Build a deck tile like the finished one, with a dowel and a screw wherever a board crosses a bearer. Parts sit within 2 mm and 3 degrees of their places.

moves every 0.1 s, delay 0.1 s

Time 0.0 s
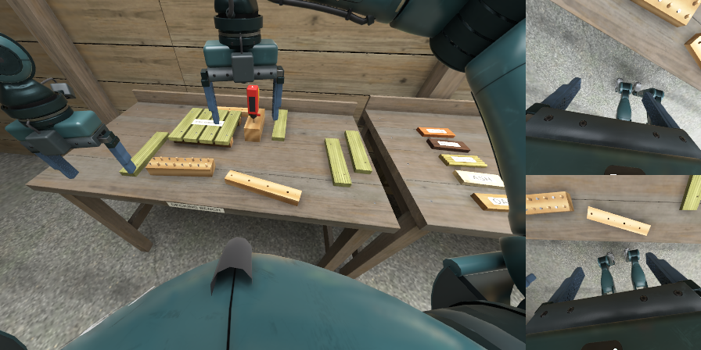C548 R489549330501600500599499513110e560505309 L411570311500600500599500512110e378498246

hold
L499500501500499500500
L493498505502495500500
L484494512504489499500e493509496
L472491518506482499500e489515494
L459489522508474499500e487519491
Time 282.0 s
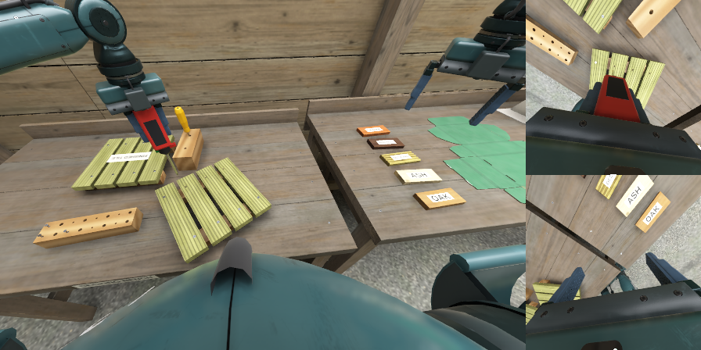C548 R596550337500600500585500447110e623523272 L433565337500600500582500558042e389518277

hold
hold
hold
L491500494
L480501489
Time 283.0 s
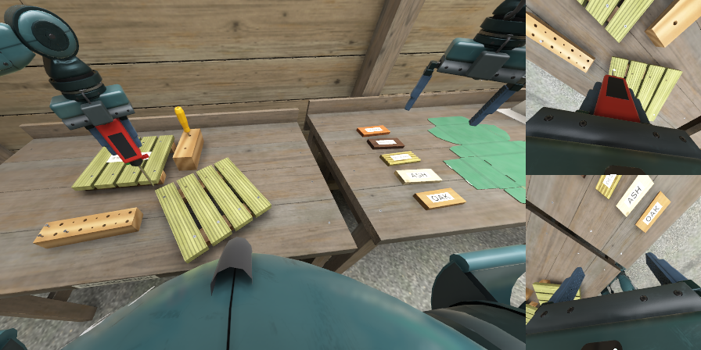C548 R596550337500600500585500447110e623523272 L414567327501600500582500558042e377522265

L456504476
L456504476
L456504475
L456504476
L456504476
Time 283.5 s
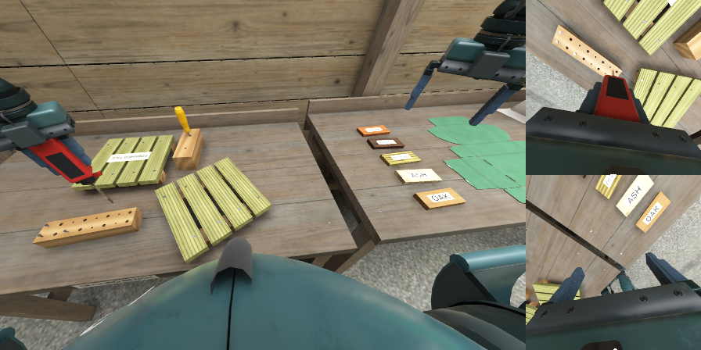C548 R596550337500600500585500447110e623523272 L390570313501600500582500558042e367527245

L456504476
L458504477
L465504481
L473505484
L480507489
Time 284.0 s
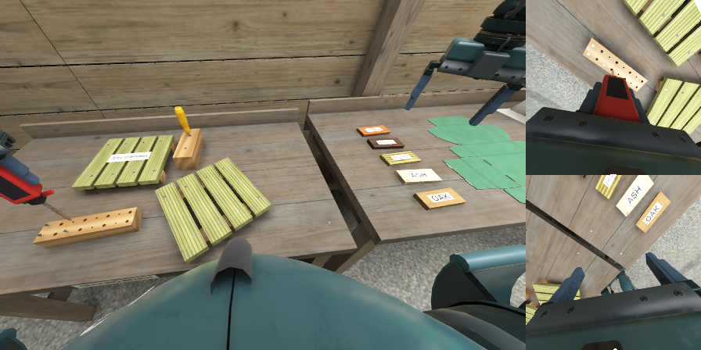C548 R596550337500600500585500447110e623523272 L368573302500600500582500558042e364533230

L486507492
L492504496
hold
hold
hold
L501499500
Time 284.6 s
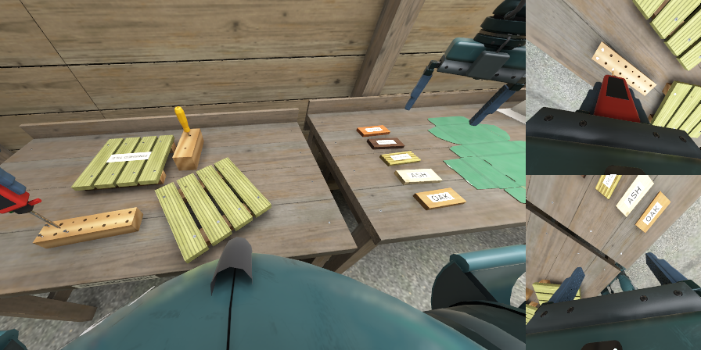C548 R596550337500600500585500447110e623523272 L363576299500600500582500558042e363535225

hold
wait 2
L501504498501500501500
L502508496503500502500
L502508496
L502506498
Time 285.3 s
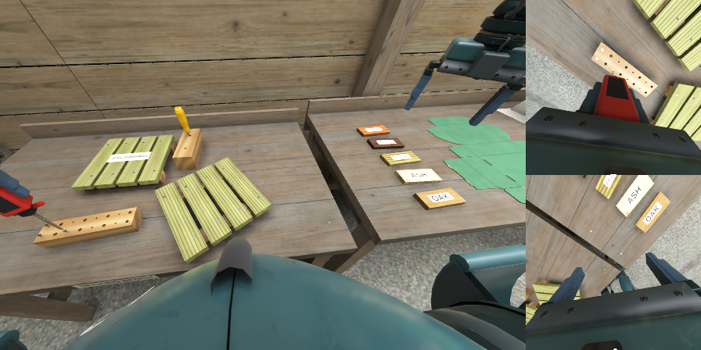C548 R596550337500600500585500447110e623523272 L364578298498600503582500558042e363535223

L501505500
L500505500
hold
hold
hold
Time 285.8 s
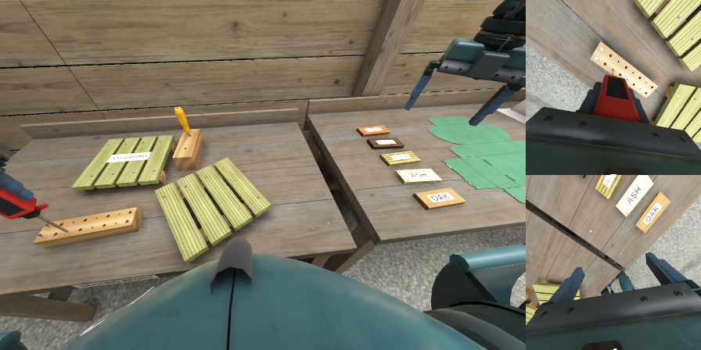C548 R596550337500600500585500447110e622523273 L364580298498600503581500558042e363536222

L499505499
hold
hold
hold
hold
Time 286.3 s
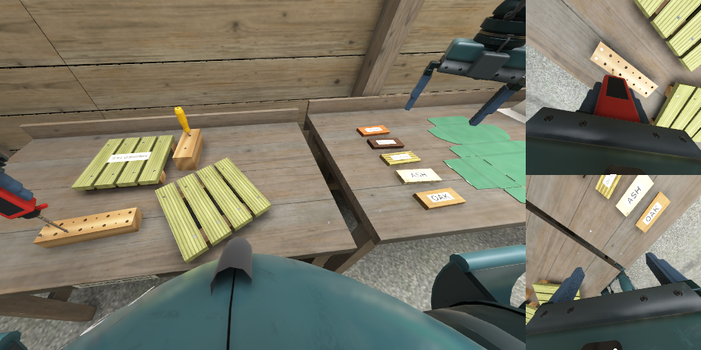C548 R596550337500600500585500447110e622523273 L364579298498600503581499558042e363536222

hold
hold
hold
hold
hold
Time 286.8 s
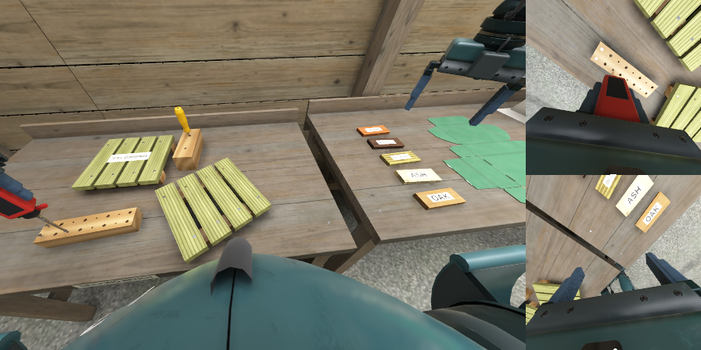C548 R596550337500600500585500447110e622523273 L364579298498600503581500558042e363536222

L500493499
L500481500
L501468501
L504464502
L517469509499500499500
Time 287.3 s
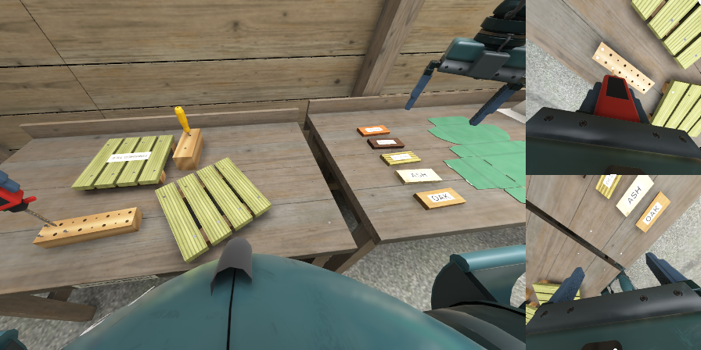C548 R596550337500600500585500447110e623523273 L364568298498600503582500558042e363534225

L532478518498500499500e503485526
L542488524498500499500e504484529
L546494526e506484530
L547498526e508488533
L548498527500500500500e510489534
